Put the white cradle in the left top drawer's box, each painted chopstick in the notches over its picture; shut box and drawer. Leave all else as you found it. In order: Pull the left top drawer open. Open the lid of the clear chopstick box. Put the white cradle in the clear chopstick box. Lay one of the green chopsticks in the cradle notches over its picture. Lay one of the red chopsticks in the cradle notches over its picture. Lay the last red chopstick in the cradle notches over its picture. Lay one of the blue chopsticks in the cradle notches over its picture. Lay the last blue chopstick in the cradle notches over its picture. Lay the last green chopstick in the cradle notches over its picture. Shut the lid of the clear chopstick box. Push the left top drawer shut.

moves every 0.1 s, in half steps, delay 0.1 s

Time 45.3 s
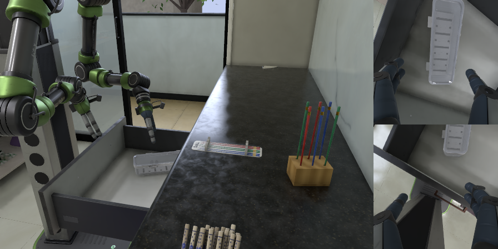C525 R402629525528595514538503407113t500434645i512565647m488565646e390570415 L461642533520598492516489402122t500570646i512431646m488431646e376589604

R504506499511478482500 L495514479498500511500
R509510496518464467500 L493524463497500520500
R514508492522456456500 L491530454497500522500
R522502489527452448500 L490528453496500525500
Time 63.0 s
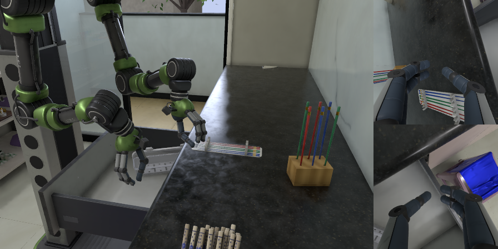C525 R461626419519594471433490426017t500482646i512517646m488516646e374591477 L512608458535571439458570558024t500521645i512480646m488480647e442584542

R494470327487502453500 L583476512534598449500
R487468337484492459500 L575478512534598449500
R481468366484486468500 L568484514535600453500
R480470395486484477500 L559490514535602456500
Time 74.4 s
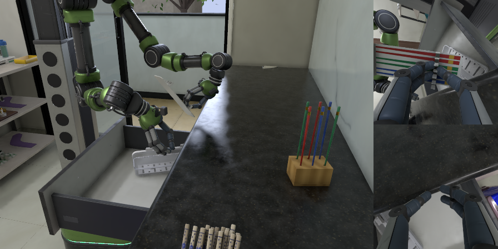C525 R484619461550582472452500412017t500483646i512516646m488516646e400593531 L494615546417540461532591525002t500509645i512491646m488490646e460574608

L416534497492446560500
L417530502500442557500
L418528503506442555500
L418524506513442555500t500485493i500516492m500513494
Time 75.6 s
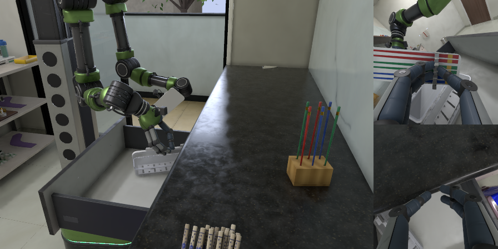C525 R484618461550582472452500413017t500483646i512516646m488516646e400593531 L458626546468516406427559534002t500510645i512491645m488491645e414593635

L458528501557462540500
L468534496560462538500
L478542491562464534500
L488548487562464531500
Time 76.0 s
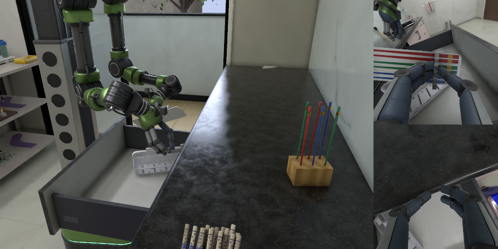C525 R484619461550582472452500413017t500483646i512516646m488516646e400593530 L452632546482541411410530532002t500510645i512491645m488491645e408593639

L499552478565464527500
L506554468567462523500
L514554458567460520500
L518554447567458518500
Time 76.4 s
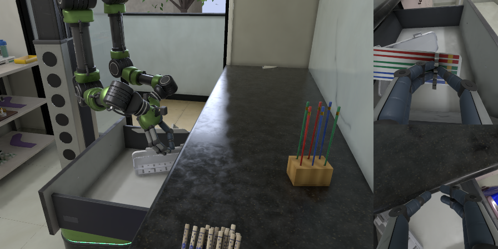C525 R484618461550582472452500413017t500483646i512516646m488516646e400593531 L453640542490566426403509521002t500510645i512491645m488491645e412593636

L520548436567458513500
L518540423566456509500
L513528413562456507500
L507516418552460504500
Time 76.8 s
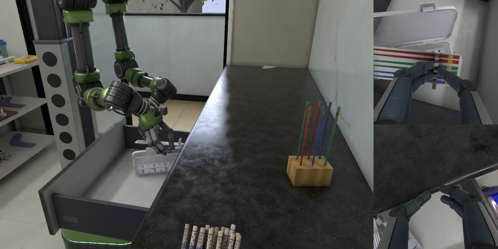C525 R484619461550582472452500413017t500483646i512516646m488516646e400593531 L457649532499589454400498498002t500510645i512491645m488491645e422591623

L500506433540468500500
L496500458524480499500
hold
L498496494504496499500t500481491i500518491m500514494
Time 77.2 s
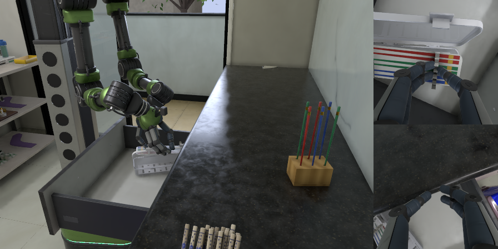C525 R484619461550582472452500413017t500483646i512516646m488516646e400593531 L457651522504597476402499480002t500510645i512491645m488490645e426589612

Lt500486494i500515493m500510496
hold
Lm500511495
L500508503499498498500t500482492i500518491m500514493
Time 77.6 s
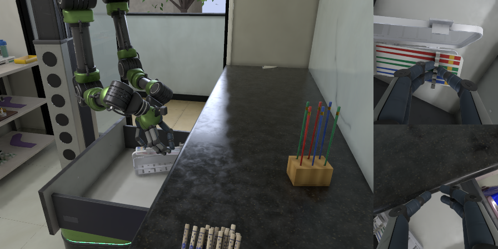C525 R484619461550582472452500412017t500483646i512516646m488516646e400593531 L457651521504597476402500480002t500510645i512491646m488490646e427588611

L498524504499494498500t500480490i500519490m500516492
L499542506499492498500t500479489i500520489m500517491
L498556504500492500500m500517492
L498562504
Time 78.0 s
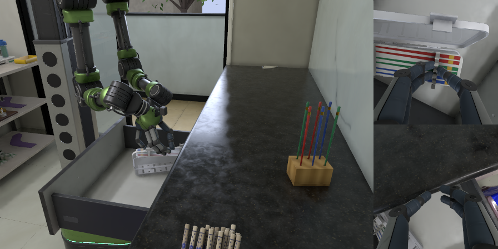C525 R484619461550582472452500413017t500483646i512516646m488516646e400593531 L457655522506597476403500477002t500509645i512491646m488490646e426589612

L498566501
L498564501499498498500
L498558501
L498548501
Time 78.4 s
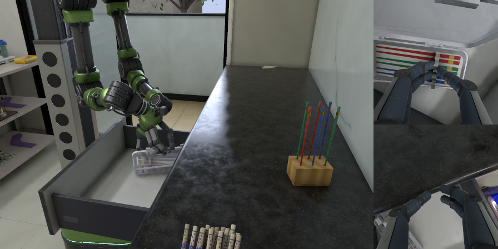C525 R484619461550582472452500413017t500483646i512516646m488516646e400593531 L457667522506597476403500475002t500509645i512491646m488490646e427588610

L500538503
L500526503
L500516503t500485493i500516492m500513494
Lt500486494i500515493m500512494
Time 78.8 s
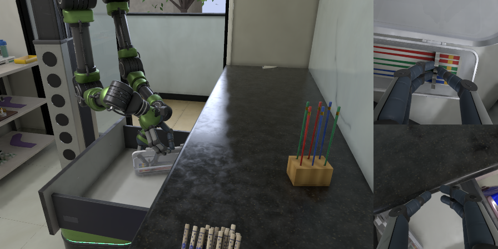C525 R484619461550582472452500413017t500483646i512516646m488516646e400593531 L457672522506597476403500475002t500509645i512491645m488490646e428587608

L498500501m500512495
Lm500511495
hold
R501496502 Lt500489495i500511495m500509496
R515486497498498494500 Lt500496499i500504499m500503499
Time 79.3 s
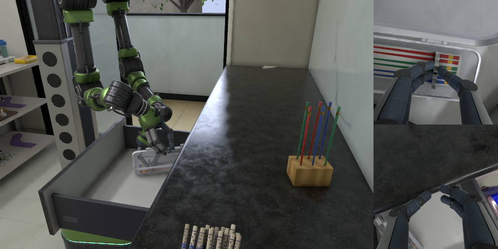C525 R484618461550582472452500412017t500483646i512516646m488516646e400593531 L457673522506597476403500475003t500510646i512491645m488490645e428587608

R537474490493494488500 L498496501t500501500i500499500m500499500
R567454480488488477500 L498478501t500502500i500498500m500498500
R593436471484484467500 L500454503t500503500i500497500m500497500
R616420465483482460500 L503420508499498498500t500504500i500496500m500496500
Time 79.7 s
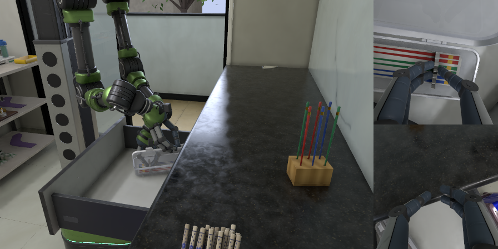C525 R496611457562573471457500410017t500483646i512516646m488516646e403593526 L457668522506597476403500475009t500513646i512488646m488487646e428587609

R629408463482482456500 L510396520498494497500t500507499i500494500m500494500
R636402462481484454500 L524384549491482492500i500496500m500497500
R639400463481484454500 L537386584486468488500i500497501m500498501
R640400461482488456500 L549394618480454483500
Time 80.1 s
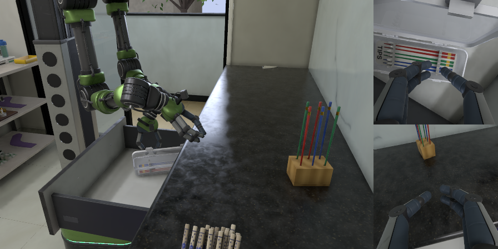C525 R518596450580552471466500406017t500483646i512516646m488516646e413592515 L462651530514595472407503464019t500519645i512483646m488482646e422591620

R640398461482490456500 L553402637479446481500
R640398461484492457500 L556414650479438481500
R639398460485494459500 L555424656480432480500
R638396461487498462500 L557438662480426480500
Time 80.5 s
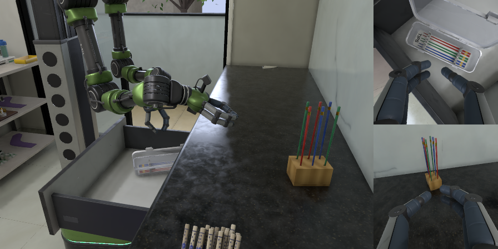C525 R539581445590532472470499405017t500483646i512516646m488516646e426587503 L470638550531590469421506438020t500519645i512482647m488482647e407593640

R638396461488500464500 L556446665483422480500
R639394463490504465500 L556456667486420481500
R637394464489506468500 L553460670487420479500
R631398466492508472500 L550464669491420477500
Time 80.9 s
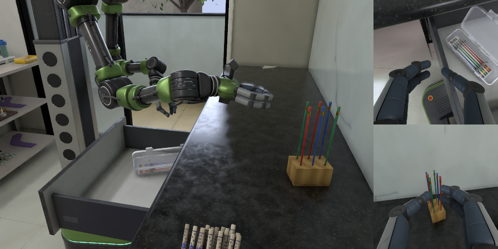C525 R565561437595510469469499405017t500483646i512516646m488516646e441579493 L481629580553583481460505408020t500520645i512482647m488482647e388589652

R621406468492510476500 L550466669492420476500
R599422477494510482500 L550466669494420475500
R574440483495508486500 L550466669494422472500
R543464491 L545466663496426471500
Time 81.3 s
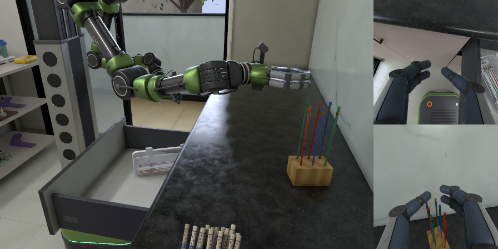C525 R580550433594500465465500406017t500483646i512516646m488516646e454568488 L489624604566575501498503400020t500520645i512482647m488482647e371583651

L540470652499432471500
R503492500 L531474626501444477500
L521482596501458482500
L512490561502474489500
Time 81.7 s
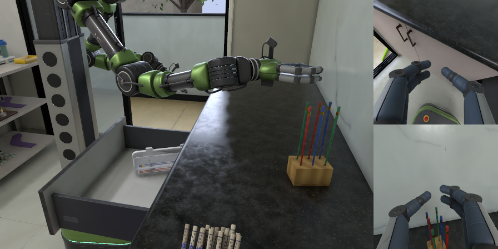C525 R582548432593498464464500407017t500483646i512516646m488516646e456566487 L495619626571567523530500405020t500520645i512482647m488482647e364581644

hold
hold
hold
hold
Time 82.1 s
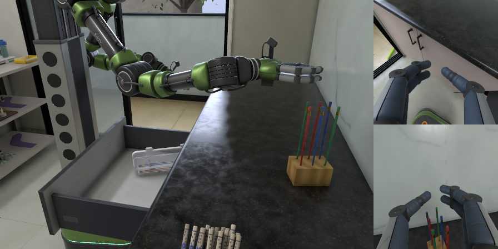C525 R583548433593498464464500407017t500483646i512516646m488516646e456566487 L496619630571564527536500407020t500520645i512482647m488482647e364580643

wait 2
R494498492
R490496480
R486496471
R485494469 L498498501
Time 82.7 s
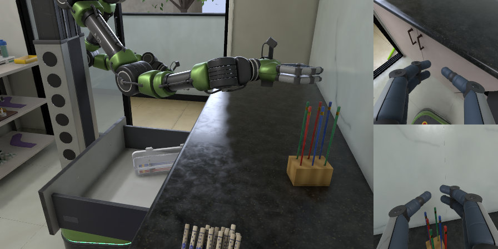C525 R581548429593498464464500407017t500483646i512516646m488516646e456565485 L496619630571564527536500407020t500520645i512482647m488482647e364580643

R488496477
hold
hold
hold
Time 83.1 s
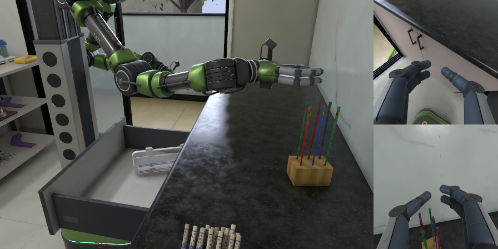C525 R580548427593498464464500407017t500483646i512516646m488516646e456564484 L496619630571564528536500407020t500520645i512482647m488482647e364580643

hold
hold
hold
R497496502
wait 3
R510496510
R522496516
R532494524
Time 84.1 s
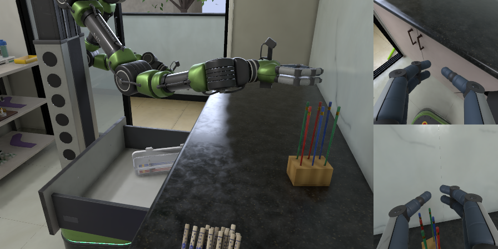C525 R581547427593498464464500407017t500483646i512516646m488516646e457564484 L496619630571564528536500407020t500520645i512482647m488482647e364580643

R535496527
R524496519
hold
hold
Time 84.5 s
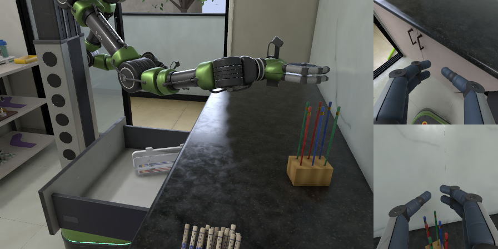C525 R587547431593498464464500407017t500483646i512516646m488516646e459562485 L496619630571565527536500407020t500520645i512482647m488482647e364580643

hold
R494514512502512499500
R487534522502524499500
R479558535503538498500
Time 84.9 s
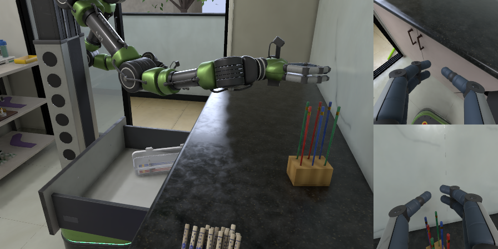C525 R586549432591498459459500409017t500483646i512516646m488516646e458565487 L496619630571564528536500407020t500520645i512482647m488482647e364580643

R472568543502546496500
R472574540502544496500
R478574531500534497500
R486572518500522497500
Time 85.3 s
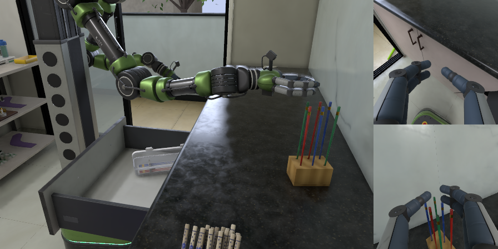C525 R582561437579498439439502421017t500483646i512516646m488516646e452574499 L496619630571565527536500407020t500520645i512482647m488482647e364580643

R493570508
R498566501
R499554498
R500536500
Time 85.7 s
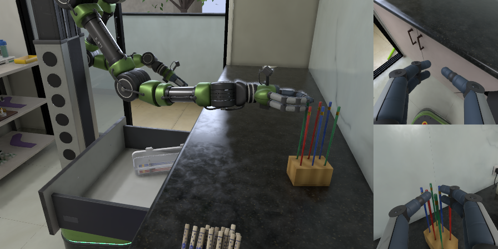C525 R581572437576497435435503424017t500483646i512516646m488516646e451576501 L496619630571565527536500407020t500520645i512482647m488482647e364580643

R498518501
hold
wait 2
Rt500504500i500496500m500496500
Rt500505500
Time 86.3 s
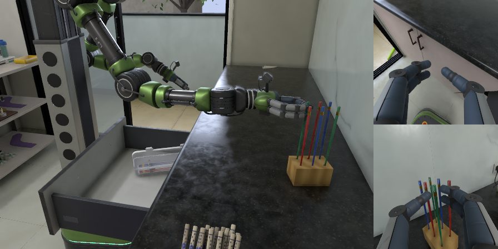C525 R582575437576497435435503424016t500483646i512516646m488516646e451576501 L496619630571564527536500407020t500520645i512482647m488482647e364580643

R498498501t500505500i500495500m500495500
Rt500505500i500495500m500495500
Rt500505500i500495500m500495500
Rt500505500i500495500m500495500
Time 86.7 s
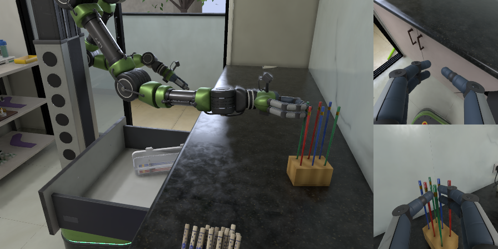C525 R582575437576497435435503424005t500489646i512511647m488511647e451576501 L496619630571564527536500407020t500520645i512482647m488482647e364580643

Rt500502499i500499499m500499499
Rt500503498i500498499m500498499
hold
Rm500498499
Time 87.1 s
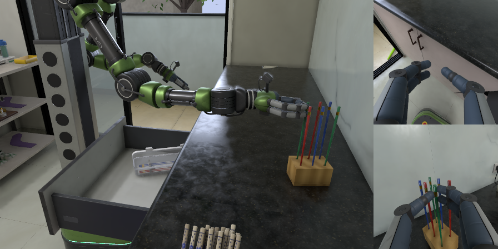C525 R582575437576497435435503424003t500490646i512510647m488510647e451576501 L496619630571564527536500407020t500520645i512482647m488482647e364580643

hold
hold
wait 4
R497476502t500505498i500496498m500496498
R496450501t500508496i500493497m500493497
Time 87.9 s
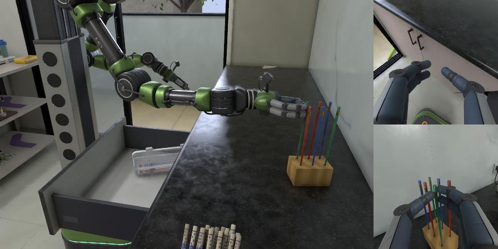C525 R582575437576497435435503424003t500490645i512510647m488510646e451576501 L496619630571564527536500407020t500520645i512482647m488482647e364580643

R494412502
R489390505496500501500
R465406523479502508500
R439444545459504518500t500507497
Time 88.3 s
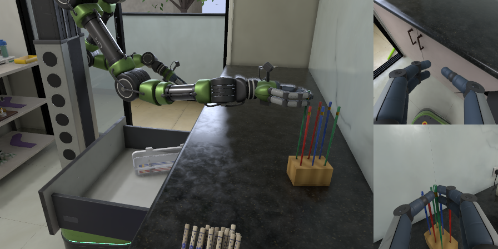C525 R580560438576496436436500424002t500491645i512510646m488510646e451576501 L496619630571564528536500407020t500520645i512482647m488482647e364580643

R415494563440506527500
R402526572429506532500
R397544576426506534500
R398550575426506537500
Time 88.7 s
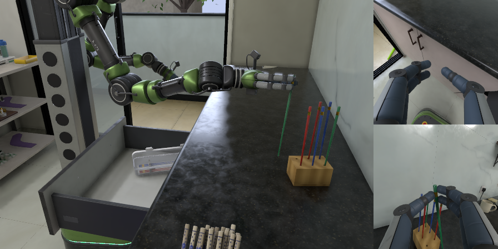C525 R568560447576487436436468430002t500491645i512510646m488510646e437585509 L496619630571564528536500407020t500520645i512482647m488482647e364580643

R404550573427504539500
R408548570426504542500
R411548565428502543500
R413548561430502546500
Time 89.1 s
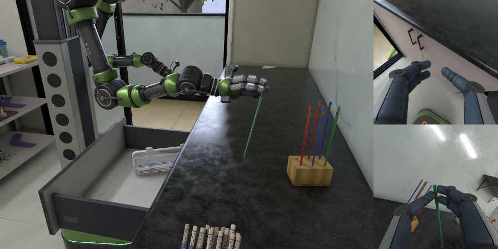C525 R552568459578479442446430453002t500491645i512510646m488510646e421591518 L496619630571564527536500407020t500520645i512482647m488482647e364580643

R417548556431502548500
R419548555434502548500
R422548552434500548500
R421548551434500548500
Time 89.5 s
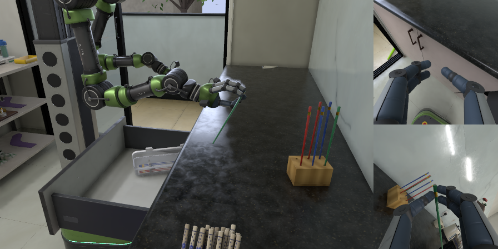C525 R539577469584480449469406486002t500491645i512510646m488510646e407593525 L496619630571565527536500407020t500520645i512482647m488482647e364580643

R421546551433498551500
R419546549435496553500
R421544551435494553500
R419544552437490553500
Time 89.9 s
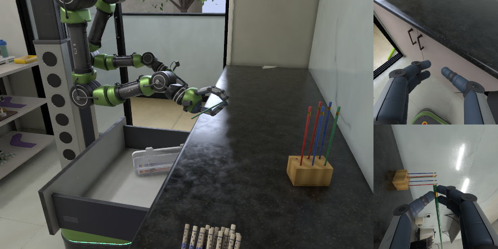C525 R526585477590488457497403522002t500491645i512510646m488510646e393593529 L496619630571564527536500407020t500520645i512482647m488482647e364580643

R416542554437488553500
R414540555440484554500
R411540558440480554500
R411540561443476554500
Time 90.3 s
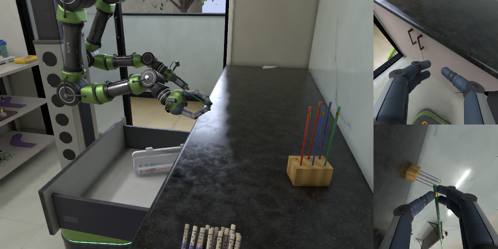C525 R511593488594505468524423559002t500491645i512510646m488510646e379590530 L496619630571564527536500407020t500520645i512482647m488482647e364580643

R407540563446470555500
R404540565449466555500
R402542567451462555500
R400542566454458556500
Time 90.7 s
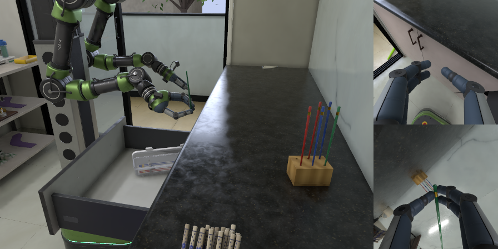C525 R498599497595524478531449580002t500491645i512510646m488510646e363584528 L495619630571564527536500407020t500520645i512482647m488482647e364580643

R400544563459454555500
R399548562463452557500
R398552560467450556500
R397558556471450558500
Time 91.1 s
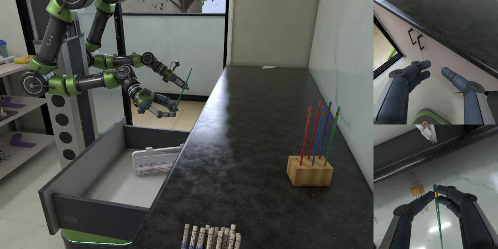C525 R479609510585553495517482597002t500491645i512510646m488510646e349576521 L495619630571564527536500407020t500520645i512482647m488482647e364580643

R398568550475448561500
R400578546477450564500
R404596538480452567500
R411614531482458570500t500506498i500493497
